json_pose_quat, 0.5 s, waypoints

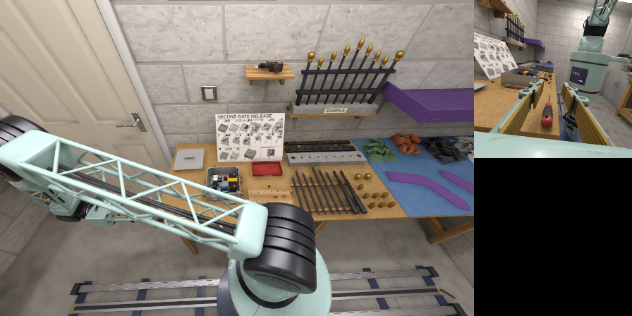R 550 116 931, -75 -66 -6, -66 75 0, 52. Base. Head -51 47. Camera 31 149 1652, 43 -53 -73, -77 -63 0
{"arm": {"position": [0.550, 0.116, 0.931], "rotation": [0.642, 0.257, -0.680, 0.242], "gripper": 0.052}, "base": [0.000, 0.000, 0.000], "head": [-0.883, 0.820]}

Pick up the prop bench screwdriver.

{"arm": {"position": [0.549, 0.115, 0.879], "rotation": [0.637, 0.261, -0.684, 0.242]}}
